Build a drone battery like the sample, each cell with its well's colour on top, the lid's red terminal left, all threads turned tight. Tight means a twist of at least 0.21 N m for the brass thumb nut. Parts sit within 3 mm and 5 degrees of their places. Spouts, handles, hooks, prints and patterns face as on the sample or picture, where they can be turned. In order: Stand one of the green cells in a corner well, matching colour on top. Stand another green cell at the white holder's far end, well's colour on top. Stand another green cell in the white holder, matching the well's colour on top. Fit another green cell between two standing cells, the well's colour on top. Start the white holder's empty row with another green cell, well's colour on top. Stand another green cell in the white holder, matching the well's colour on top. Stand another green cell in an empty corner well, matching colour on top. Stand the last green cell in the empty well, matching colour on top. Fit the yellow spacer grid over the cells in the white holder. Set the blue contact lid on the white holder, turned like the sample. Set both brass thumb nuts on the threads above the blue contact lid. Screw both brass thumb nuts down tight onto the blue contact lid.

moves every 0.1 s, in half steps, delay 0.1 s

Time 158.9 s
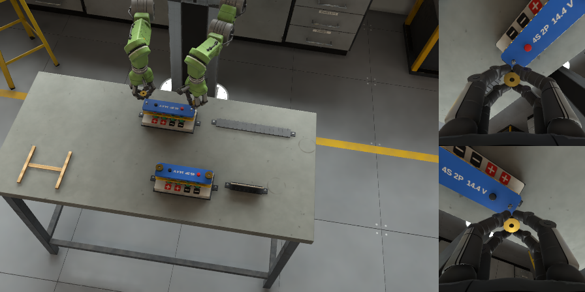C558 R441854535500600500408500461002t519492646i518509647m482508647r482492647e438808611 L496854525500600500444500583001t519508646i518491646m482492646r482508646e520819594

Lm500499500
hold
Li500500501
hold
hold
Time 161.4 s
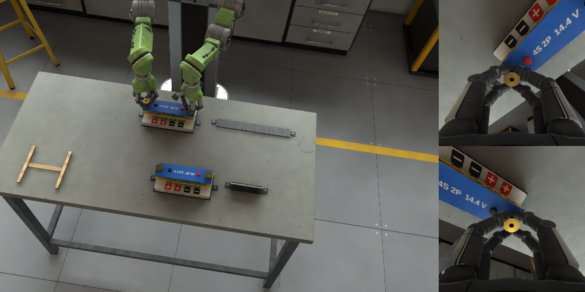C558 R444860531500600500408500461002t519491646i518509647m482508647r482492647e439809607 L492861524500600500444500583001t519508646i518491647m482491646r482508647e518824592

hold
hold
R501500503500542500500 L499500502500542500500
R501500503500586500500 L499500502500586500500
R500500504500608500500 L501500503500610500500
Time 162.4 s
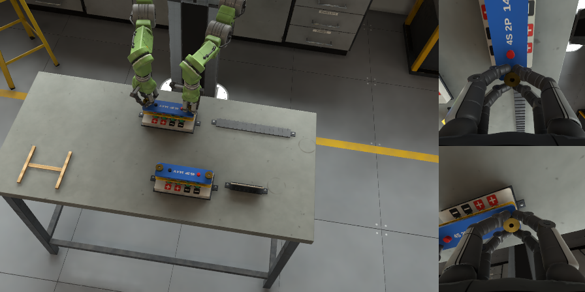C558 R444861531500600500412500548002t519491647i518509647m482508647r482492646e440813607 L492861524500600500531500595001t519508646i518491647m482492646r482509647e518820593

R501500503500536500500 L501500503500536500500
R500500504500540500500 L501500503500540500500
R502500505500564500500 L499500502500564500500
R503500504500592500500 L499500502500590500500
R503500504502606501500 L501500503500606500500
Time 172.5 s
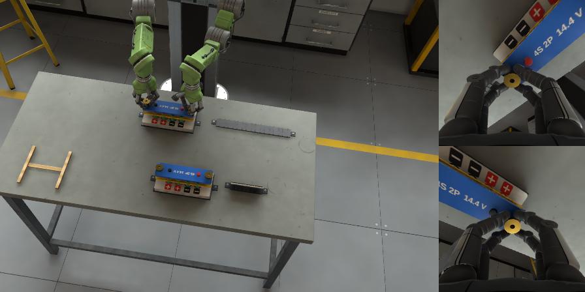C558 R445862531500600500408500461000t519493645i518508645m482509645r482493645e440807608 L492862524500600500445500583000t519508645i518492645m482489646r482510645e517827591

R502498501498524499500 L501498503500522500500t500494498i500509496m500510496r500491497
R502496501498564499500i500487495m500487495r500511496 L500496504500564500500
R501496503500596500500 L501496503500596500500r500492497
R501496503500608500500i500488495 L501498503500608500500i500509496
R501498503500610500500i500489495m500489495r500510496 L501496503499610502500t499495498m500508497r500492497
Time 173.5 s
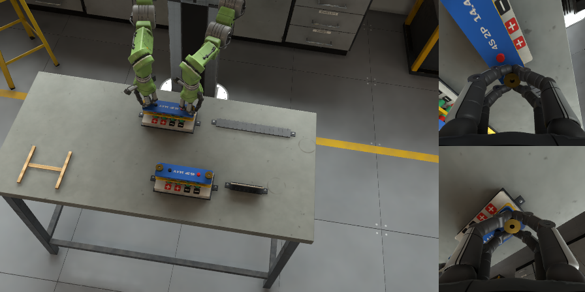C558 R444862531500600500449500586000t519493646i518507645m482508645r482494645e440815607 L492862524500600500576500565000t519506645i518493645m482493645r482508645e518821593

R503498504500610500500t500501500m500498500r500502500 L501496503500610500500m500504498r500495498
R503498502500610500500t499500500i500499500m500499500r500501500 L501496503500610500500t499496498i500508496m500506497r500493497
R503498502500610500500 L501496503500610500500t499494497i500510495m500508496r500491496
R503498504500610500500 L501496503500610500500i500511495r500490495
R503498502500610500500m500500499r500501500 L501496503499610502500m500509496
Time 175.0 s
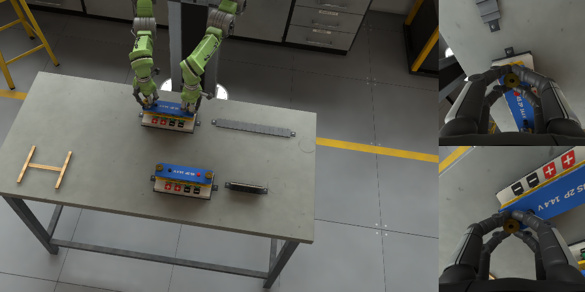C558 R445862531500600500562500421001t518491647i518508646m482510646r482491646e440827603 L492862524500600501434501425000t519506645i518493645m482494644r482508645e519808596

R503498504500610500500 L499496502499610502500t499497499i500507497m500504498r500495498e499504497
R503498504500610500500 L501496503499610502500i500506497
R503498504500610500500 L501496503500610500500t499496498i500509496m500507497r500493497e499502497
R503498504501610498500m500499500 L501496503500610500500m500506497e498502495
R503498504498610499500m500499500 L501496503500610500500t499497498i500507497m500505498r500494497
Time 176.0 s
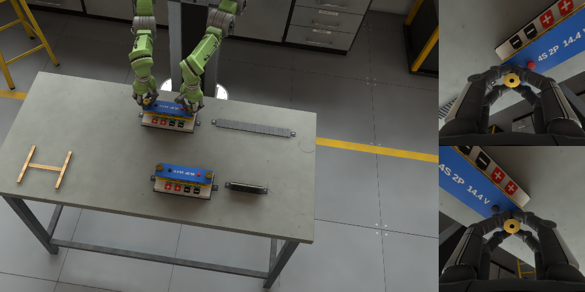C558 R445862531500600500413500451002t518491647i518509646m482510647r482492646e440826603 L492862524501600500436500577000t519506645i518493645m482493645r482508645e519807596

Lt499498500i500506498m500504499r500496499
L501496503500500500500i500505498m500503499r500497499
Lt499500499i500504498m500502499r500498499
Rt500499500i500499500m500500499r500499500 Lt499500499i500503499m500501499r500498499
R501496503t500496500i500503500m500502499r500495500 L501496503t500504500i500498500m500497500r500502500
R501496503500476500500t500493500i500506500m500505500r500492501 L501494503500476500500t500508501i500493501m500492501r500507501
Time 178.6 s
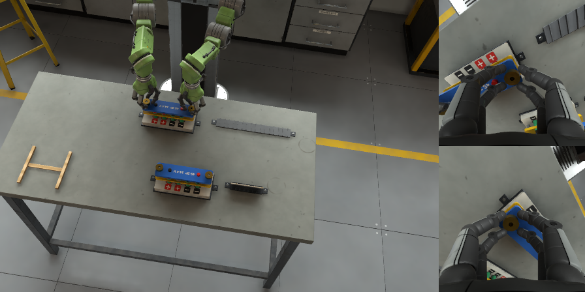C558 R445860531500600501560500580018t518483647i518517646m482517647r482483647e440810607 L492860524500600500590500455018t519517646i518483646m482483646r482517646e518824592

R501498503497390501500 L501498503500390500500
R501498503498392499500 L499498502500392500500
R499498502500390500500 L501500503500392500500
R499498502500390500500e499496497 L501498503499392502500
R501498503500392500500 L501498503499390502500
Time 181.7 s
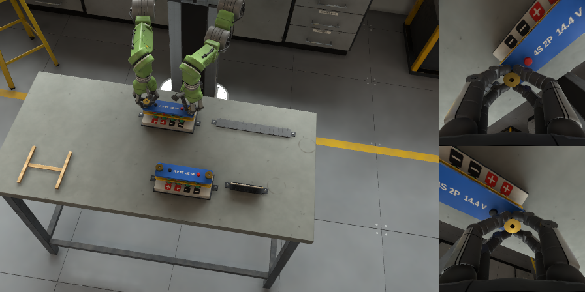C558 R445862531500600500406500466000t518493644i518507644m482508645r482494644e440806608 L492862524500600500449500586000t519506644i518492644m482493644r482507644e517827592

R501496503499596502500 L501496503500596500500m500511495
R501496503501608503500 L501496503500608500500t499495498i500510496m500509496r500490496
R501496503500610500500m500487494 L501496503500610500500t500494497i500511495m500510495r500489495
R501496503500610500500 L499498502499610502500
R501496503500610500500 L499498502499610502500
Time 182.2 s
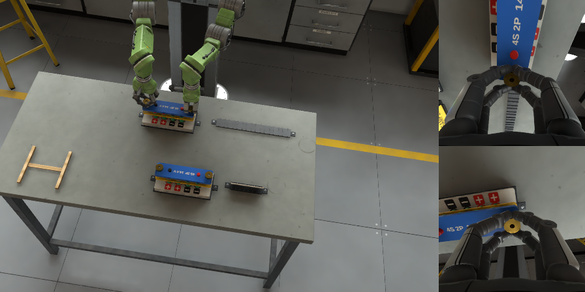C558 R444862531500600500410500545000t519493644i518507644m482508645r482494644e440811607 L492861524500600500527500596000t519506645i518493645m482494644r482507645e518823593

R501496503500610500500 L501496503500610500500
R501496503500608500500 L501496503500608500500
R503496504500610500500 L501496503500610500500
R503496504500610500500 L501496503500610500500
R503496504500610500500 L501498503498610499500
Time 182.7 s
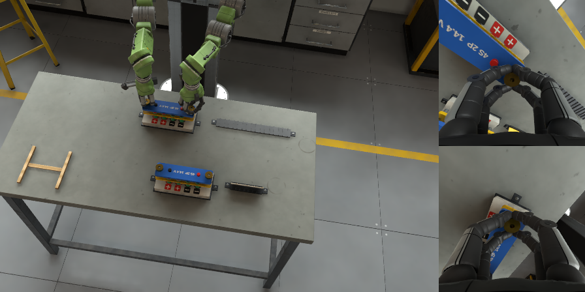C558 R444862531500600500486500599000t519493644i518507644m482507645r482494644e440817606 L492862524500600500595500532000t519506644i518493644m482494644r482507645e518819594

R501496503500608500500 L501498503500608500500
R501498503500610500500 L501496503500610500500
R501498503500610500500 L501496503500610500500
R503496504500610500500 L501498503499610502500
R503496504500610500500 L501498503500610500500
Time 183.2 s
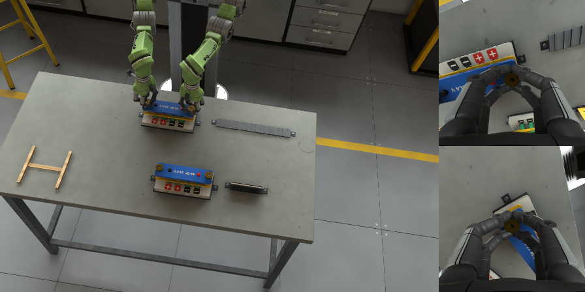C558 R444862531500600500574500568000t519493645i518507644m482507645r482494644e440822605 L492862524500600500580500440000t519506644i518493644m482494644r482507645e519814595

R501498503500610500500 L501498503500610500500
R501498503500610500500 L501498503500610500500
R501496503501608498500 L501496503499608502500e502466501
R503498504501610498500 L501498503500610500500
R503498504500610500500 L501498503498610499500e499490497
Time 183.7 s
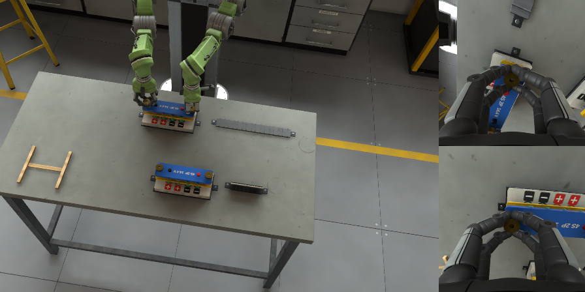C558 R444862531501600500595499468000t519493645i518506644m482507645r482494644e440826603 L492862524500600501486501401000t519505644i518493644m482494644r482507645e519808596

R503498504500608500500 L501496503498610499500e497508496
R503496504500608500500 L501496503499610502500
R503496504500610500500 L499498502500610500500e498500495
R503498504500610500500 L501498503500610500500
R503498504500610500500e499498497 L501496503500610500500e498504495
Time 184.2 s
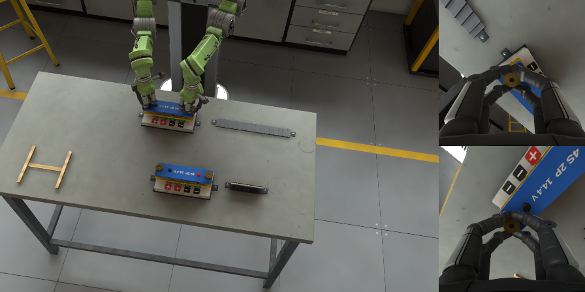C558 R444862531500600500528500404000t519493645i518506644m482507645r482494644e440827603 L492862524500600500411500455000t519505644i518493644m482494644r482507645e519808596

R503496504501610498500 L499498502500610500500
R503498504500608500500e499496497 L499498502500610500500e498502495
R503498504500608500500 L501498503499610502500
R503498504500610500500e501486503 L501498503499610502500e498500495
R502498501498610499500 L499498502500610500500
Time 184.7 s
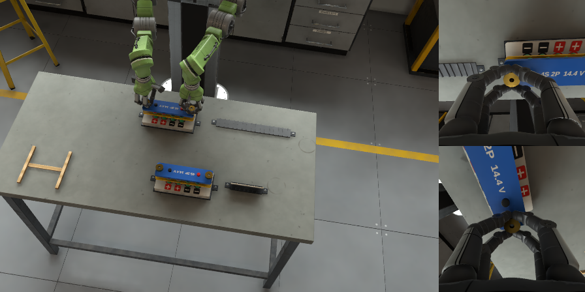C558 R444862531500600500445500417000t519493644i518507644m482507645r482494644e440826603 L492862524500600500408500539000t519505644i518493644m482494644r482507645e519808596

R503498502498588499500 L499498502500588500500
R503496502498544499500 L499498502500546500500
R502496501500512500500
hold
hold
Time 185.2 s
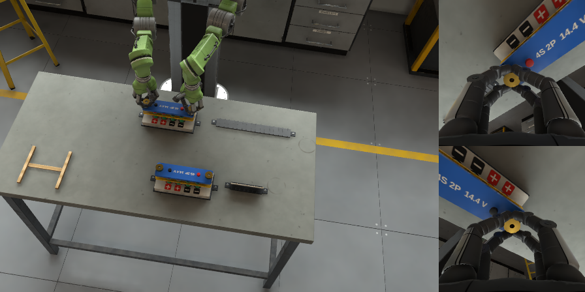C558 R444862531500600500411500454000t519494644i518507644m482507645r482494644e440827603 L492862524500600500438500579000t519505644i518493644m482494644r482507645e519807596

L501498503500500500500
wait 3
Ri500490496m500489495r500510496
R501496503500492500500t500501500i500497499m500495498r500503499 L499496502500492500500t499500499i500504498m500503498r500496498
R501494503500456500500t500493501i500506501m500505500r500494501 L499494502500456500500t499508501i500495501m500494501r500505501
R501492503500416500500t500490502i500510502m500510502r500489502 L499492502500416500500t499511502i500491502m500490502r500510502
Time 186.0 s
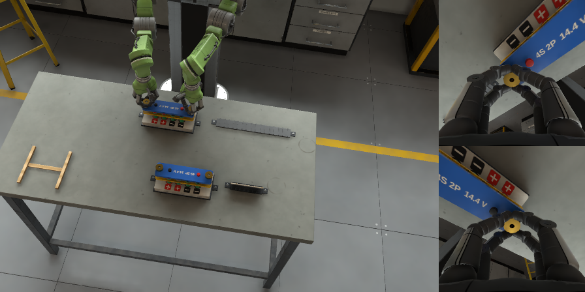C558 R444862531500600500417500444001t519492645i518509645m482508645r482493645e440826603 L492862524500600500430500571000t519508644i518492644m482492645r482507645e519807596

R502492501499392502500t499490502i500510502m500511502r500489502 L501490503499394502500t499511502i500489502m500490502r500511502
R502492501499388502500m500509502 L501494503500390500500t500506502i500491502m500492502r500510502
R501496503500388500500i500502501r500497501 L501498503500390500500t500502501i500496501m500497501r500504501
R499498502500390500500t501500500m500501500 L502498501500390500500t500499500i500499500r500501500
R499500502500390500500t500501500i500499500m500499500r500501500 L501498503500390500500i500501500m500501500r500498500
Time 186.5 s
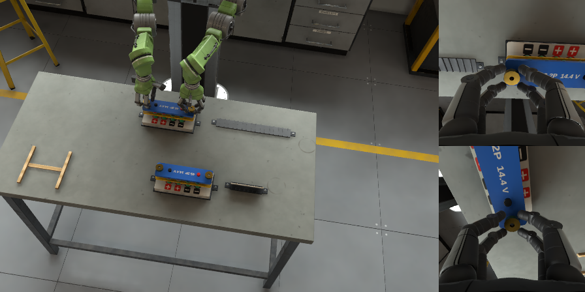C558 R445860531500600500498500400020t518482647i518518647m482519647r482482647e440822604 L492860524500600500401500484020t518518647i518482647m482482647r482519647e519812595

R501498503500390500500m500498500 L501498503500390500500
R500498504500392500500 L499498502501392498500i500501500
R499498502500392500500 L499498502500390500500
R499500502500390500500 L501500503500390500500
R501498503500390500500 L501500503500390500500
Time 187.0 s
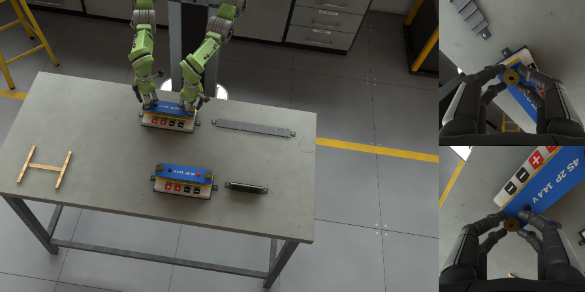C558 R445861531500600500575500434018t518483647i518517647m482517647r482483647e440817605 L491860524500600500449500414018t518517646i518483647m482483647r482517647e518817594

R501498503500390500500 L501498503500392500500
R501498503500390500500 L501498503500392500500
R501498503500390500500e500492500 L501500503501390498500e497506494
R501498503500392500500 L502498501501390498500e498498495
R499498502500392500500e499492497 L499498502500392500500e499496497
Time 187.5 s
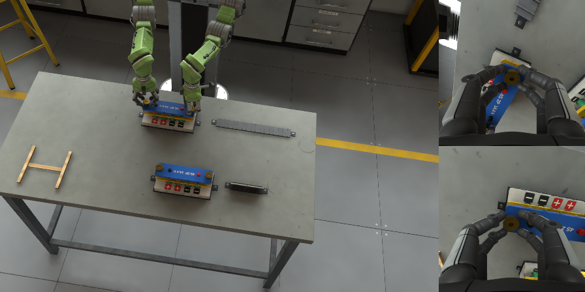C558 R445860531500600501597500525018t518483647i518517647m482517647r482483647e440814606 L492861524500600500542500409018t518517646i518483647m482483647r482517647e518820593

R499500502500390500500 L499500502500392500500
R501500503500390500500 L501500503500390500500
R501498503498390499500 L501498503500390500500
R501498503498392499500 L501498503500390500500
R501498503500390500500 L499498502500390500500
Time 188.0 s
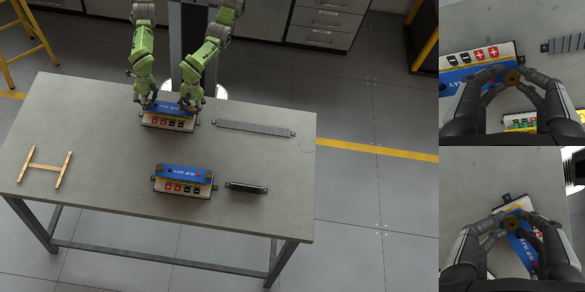C558 R445861531500600501526499597018t518483647i518517647m482517647r482483647e440810607 L492861524500600500600500493018t518517646i518483647m482483647r482517647e518823592

R501498503499390502500 L501498503500390500500
R501498503500390500500 L501498503500392500500
R499498502500392500500 L501498503500392500500
R499498502498390499500e500494500 L501498503500390500500
R501498503498390499500e500504500 L501498503500390500500
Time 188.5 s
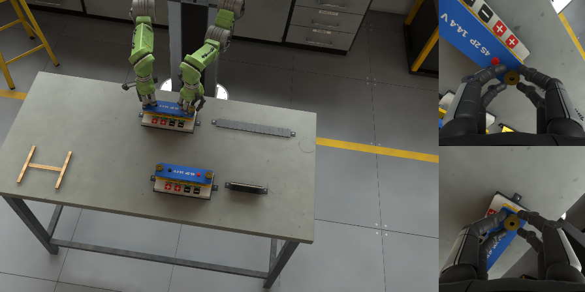C558 R445860531499600501443499582018t518483647i518517647m482517647r482483647e440806607 L492860524500600500570500571018t518517646i518483647m482483647r482517647e517826591

R501498503500390500500e499508497 L501498503500390500500
R501500503500390500500 L499500502498390499500
R499504502500390500500e499502497 L501502503498390499500
R498504503500390500500 L501502503500390500500
R501502503500398500500 L501502503500398500500
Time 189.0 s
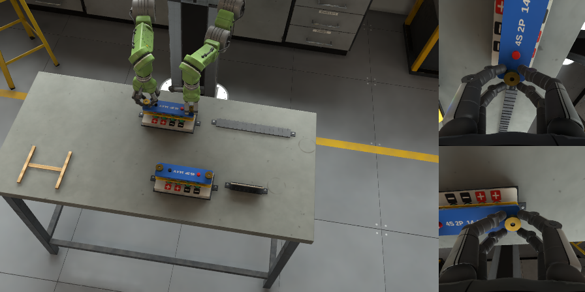C558 R445861531500600500401500489018t518483647i518517647m482517647r482483647e440807608 L492861524500600500471500596018t518517646i518483647m482483647r482517647e517826591

R501500503500434500500 L501500503500434500500
R501500503500474500500 L501500503500472500500
hold
R501498503498500499500
hold
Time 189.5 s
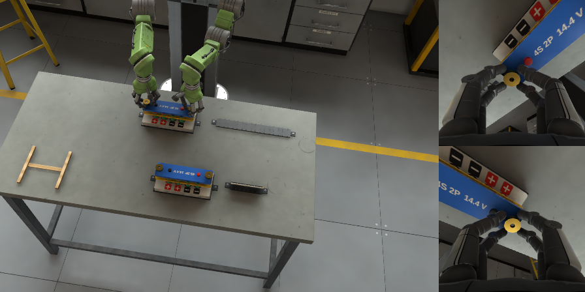C558 R445861531500600500408500461018t518483647i518517647m482517647r482483647e440806608 L492862524500600501444500583018t518517646i518483647m482483647r482517647e517826591

R499498502500500500500
hold
hold
R501500503t500503500i500497500m500497500r500503500 Lt500497500i500503500m500503500r500497500
Rt500505500i500494500m500494500r500505500 Lt500495500i500505500m500506500r500494500
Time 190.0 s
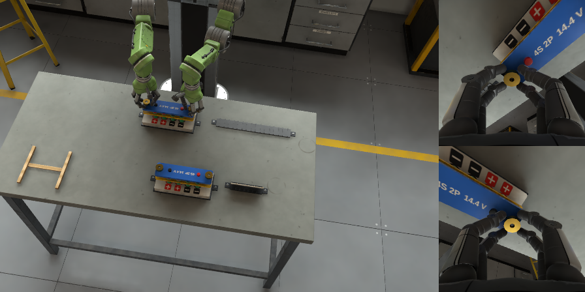C558 R445861531500600500408500461017t518484647i518517647m482516647r482484647e440806608 L492862524500600501444500583017t518516646i518483647m482483647r482516647e517826591

Rt500505500r500505500 Li500505500
Rt500502500i500497500m500497500r500503500 Lt500495500i500505500m500505500r500495500
Rt500504499i500494498m500494498r500506498 Lt500497499i500505498m500505498r500495498
Rt500507497i500489495m500489495r500511495 Lt500493497i500510496m500511495r500490495
Rt500511495i500483492m500484492r500516492 Lt500490495i500514493m500517492r500485492
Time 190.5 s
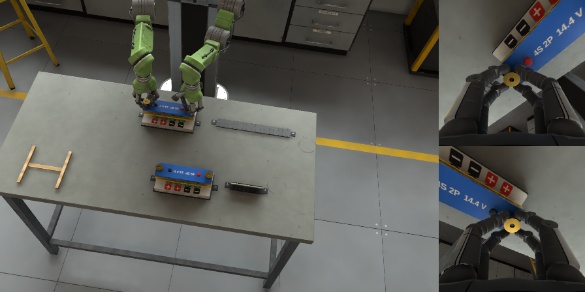C558 R445862531500600500408500461004t518491646i518511646m482510646r482490646e440806608 L492862524500600501444500583005t518511646i518490646m482489646r482509646e517826591

Ri500485493 Lt500490495r500487494e502486505
R501496503500508500500t500508496m500486493 L499496502497508501500t500490496i500513494r500486494
R501496503500542500500i500489496m500486494r500510496 L499496502497544501500t500493497
R501496503500578500500 L499496502499578502500
R501496503500576500500 L499496502500576500500r500487494
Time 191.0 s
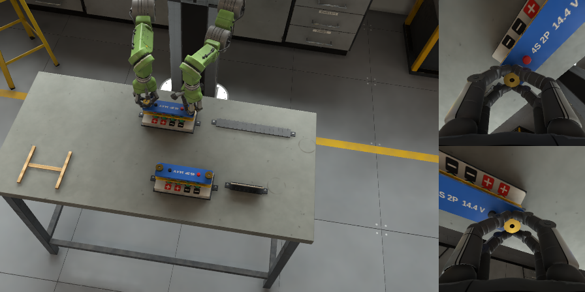C558 R444862531500600500401500487000t519493645i518507645m482507645r482494644e440807608 L492862524500600500469500595000t519506644i518493645m482494644r482507645e518826592

R503496504500556500500 L499496502500556500500
R503496504500540500500 L501496503500542500500
R503496504500536500500t500507497i500490495m500488494r500509496 L501496503499538502500
R503496504500536500500i500491496m500489495r500508497 L501496503499536502500
R503496504500536500500 L501496503500536500500t499495498i500510496m500510496r500489495
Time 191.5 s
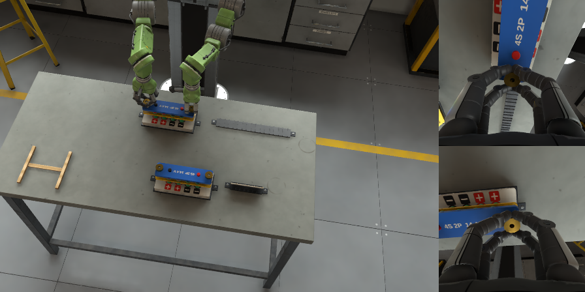C558 R444862531500600500404500527000t519493645i518507645m482507645r482494645e440809607 L492862524499600500509500600000t519506644i518493645m482494644r482507645e518824593

R503496504500536500500i500492496r500507497 L499496502500536500500t499497498i500508496m500508496r500490496
R503496504500536500500t499505498i500493497m500490496r500506498 L499496502500536500500
R503498504500536500500m500491496 L501496503499536502500t499496498
R503498504500536500500t499504499m500492497 L501496503499536502500t499494497i500510495m500510495r500488494
R503498504500536500500i500494498m500493497r500505498 L501496503500536500500i500511495m500511495r500487494
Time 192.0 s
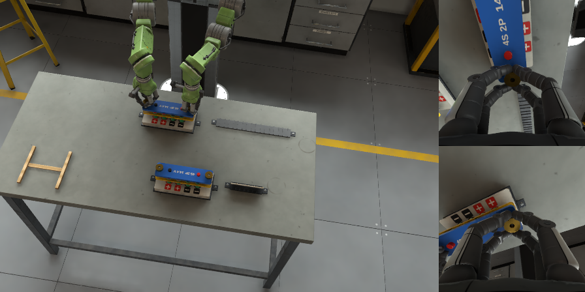C558 R444862531500600500417500556000t519493645i518507645m482507646r482494645e440811607 L492862524499600500540500592000t519507644i518493645m482494645r482507645e518823593

R503498504500536500500t500503499i500495498m500494498r500504498 L501496503500538500500
R503498504500536500500t500502499i500497499m500496498r500502499 L501496503500538500500
R503498504500536500500t500501499i500498499m500497499r500501500 L501496503500536500500
R503498504500536500500t499500500i500499500m500498499r500501500 L501496503500536500500
R503498504500536500500r500500501 L501496503499536502500
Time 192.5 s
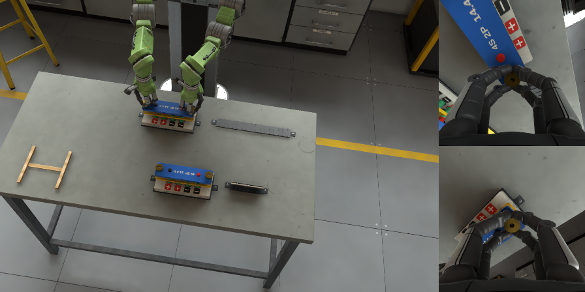C558 R444862531500600500439500579000t519492646i518508646m482508646r482493645e440813607 L492862524500600500567500574000t519507644i518494645m482494645r482507645e518821593

R503498504500536500500i500499500m500499500 L501496503499536502500
R503498504500542500500 L501496503500540500500
R503498504500566500500i500501500r500499500 L501496503500564500500
R503500504500590500500 L501496503500592500500
R503500504500606500500t499500500m500499499 L501496503500606500500
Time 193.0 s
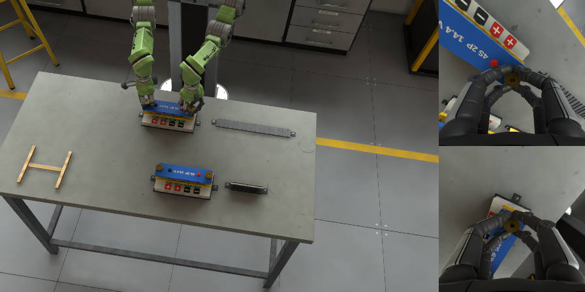C558 R444861531500600500486500599000t519492646i518508646m482508646r482492646e440816606 L491862524500600501595500532000t519507644i518493645m482494645r482507645e518819594

R503498504500604500500 L501496503500604500500
R503498504500582500500 L501496503500580500500
R503498502500554500500 L502496501500554500500
R503498502500540500500 L502496501500540500500
R503500502500536500500 L502494501500536500500
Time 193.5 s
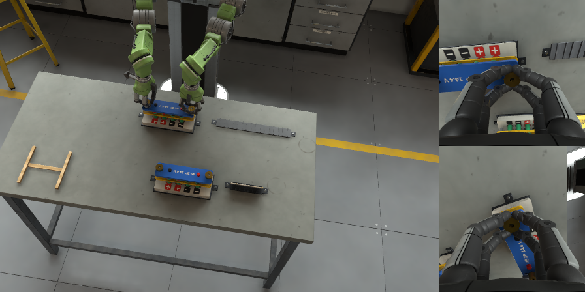C558 R444862531500600500549500587000t518491646i518508646m482508646r482492646e440819605 L491862524500600501595500468000t519507644i518493645m482494645r482507645e518816594

R503500502500536500500 L502496501499536502500
R503498504500540500500 L502496501499542502500
R503498504500564500500 L502496501500566500500
R502500501500592500500e499506493 L502496501500590500500
R502500501500606500500t500501500 L502496501500604500500
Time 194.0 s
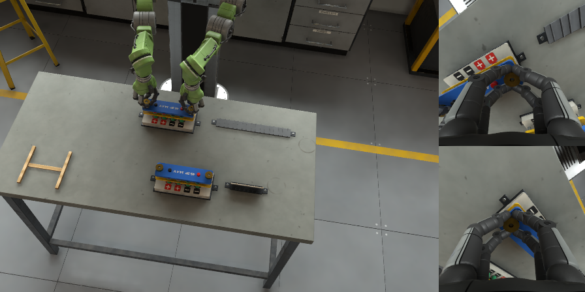C558 R445862531500600500585500552001t518491647i518508646m482508646r482491646e440821605 L492862524500600501567501426000t519507644i518493645m482494645r482507645e519813595

R501500503501610498500t500502500i500499500m500499500r500501500 L502494501498610499500t500493497i500512494m500512494r500487494
R501500503501610498500t500501500 L501494503498610499500
R501500503500610500500 L500496500500610500500
R501500503500610500500 L500496500500610500500
R501500503500610500500i500501500 L501494503500610500500t499495498i500511495m500510495r500488495
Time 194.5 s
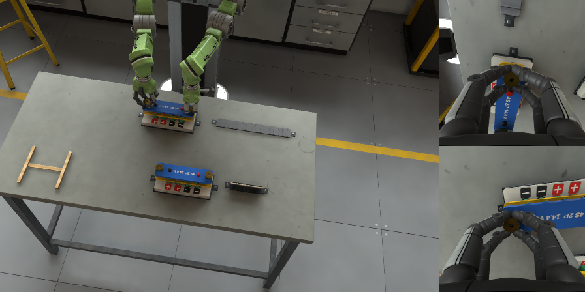C558 R445862531500600500591500459001t519491647i518508646m482508646r482491646e440825603 L492862524500600501477501403000t519506644i518493645m482494645r482507645e519809595

R501500503500610500500 L501494503500610500500t499496498i500510495r500489495e500490500
R503500504500608500500m500499500 L500496500500610500500t499496498i500509496m500509496r500490495e499502497
R503500504501608498500m500499500 L500494500499610502500t499497499i500508497m500508497r500491496
R503500504501608498500m500500499 L501494503499610502500m500507497e501502498
R503500504500610500500m500499500 L501496503498610499500i500507497m500507497r500492497
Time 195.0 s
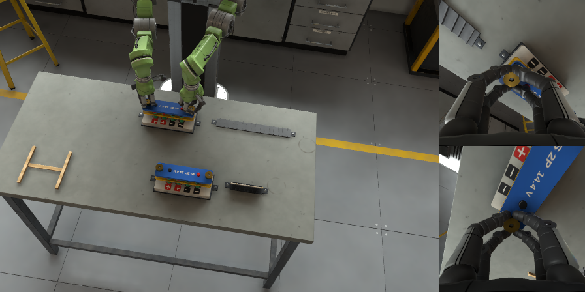C558 R444862531500600500519500402002t519491647i518509646m482509646r482492646e440827603 L492862524500600500407500464000t519506645i518492645m482494645r482507645e519808596

R503500504500610500500 L499496502498610499500t499498499i500506497m500506497r500494497e499502497
R503500504500610500500 L499496502500608500500t499499499i500504498m500504498r500495498e500502496
R503500504500610500500m500499500 L500496500500610500500t499500500i500503499m500503499r500497499
R503500504500610500500i500499500 L500496500500610500500t500501500i500502499m500502499
R503500504498602499500e499494502 L499496502500604500500i500503499e501492498
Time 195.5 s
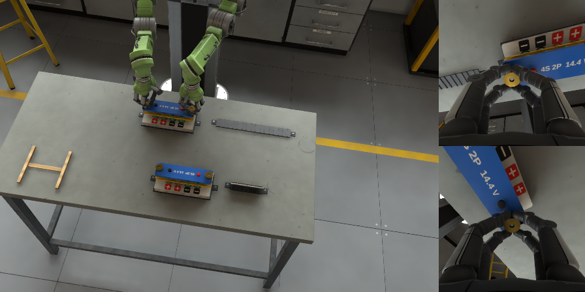C558 R445862531499600500429500429002t519492647i518509646m482509647r482493646e440827603 L492862524501600499417501556000t519507645i518492646m482493645r482508646e519807596

R502500501498566499500 L499496502499568502500
Rm500498499
R502500501500504500500 L499496502500504500500t499499500i500504498m500504498r500495498
Lt499498500i500505498
hold
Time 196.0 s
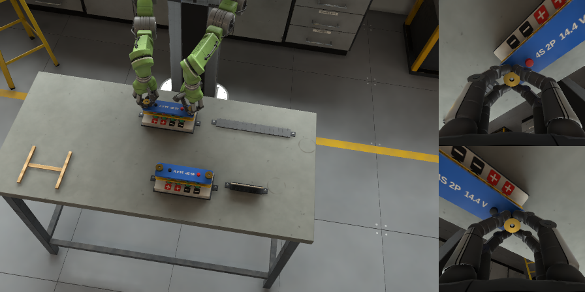C558 R445862531500600500411500454002t519492647i518509646m482509647r482493646e440826603 L492862524500600499438501578000t519507645i518492646m482493645r482507646e519807596

R501498503500500500500 Lt500499499i500504498
hold
hold
hold
R501498503500500500500
hold
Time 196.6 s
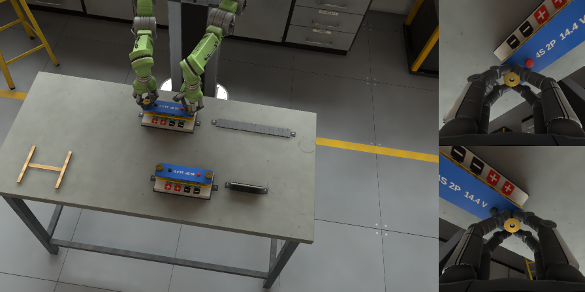C558 R445862531500600500411500454002t519492647i518509646m482510647r482493646e440826603 L492862524500600499438501578000t519507645i518492646m482493645r482507646e519807596

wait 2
Lt499499500
Rt500498500i500501500m500501500r500497501 Lt499501500i500501499m500501499r500498498
Rt500491500i500508500m500508500r500490501 Lt499509501i500493500m500492501r500507500
Rt500485500i500514500m500514500r500484501 Lt500516502i500485501m500483502r500516501
Rt500485500i500515500m500515500r500484500 Lt500517501i500483501m500482501r500517501
Ri500512500r500489500 Lt500511501m500484501r500514501
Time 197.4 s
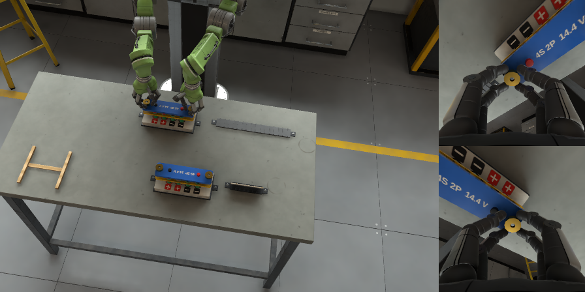C558 R445861531499600500411499454023t519481646i518521646m482521647r482480647e440826603 L492861524500600499438501578024t519520646i518480646m482480647r482520646e519806596

Rt500491501i500506500 Lm500493500r500506500
Rt500491501 Lt500507501m500498500
Rt500490502 Lt500508501
Rt500489502 Lt500509501
Rt500489502 Lt500509502
R503498504t500488503 L499500506t500509502
R504496505501496498500t500488503 L499496506t500510503
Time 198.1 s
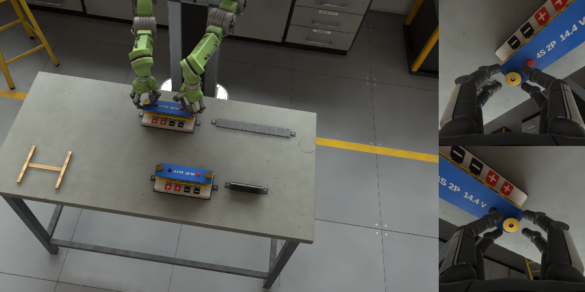C558 R444861530500600500411499455034t519477645i518526646m482526647r482474647e440826603 L492861523500600499438501578033t518523645i518474646m482474647r482526647e519806596

R504492505t500488503 L499492506
R506490506t500488502 L499490506t501510502
R503492506500470500500 L499492506502472501500
R499496506500426500500t500496501 L502496505500426500500t500497499
R495496504500394500500t500506499 L503498504500394500500t500493499
